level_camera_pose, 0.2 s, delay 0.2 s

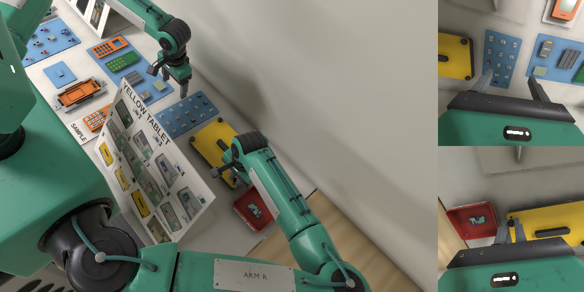R 152 882 379, -1 100 -1, -66 0 75, 16. L -53 816 671, 0 100 0, -67 0 75, 80. Base. Camera 948, 10 87 49, 99 -11 0
R538720345499600499434500575016 L487704418500600500433500575080 B500500500

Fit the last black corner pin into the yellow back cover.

R538725345499600499434500575000 L487704418499600500433500575080
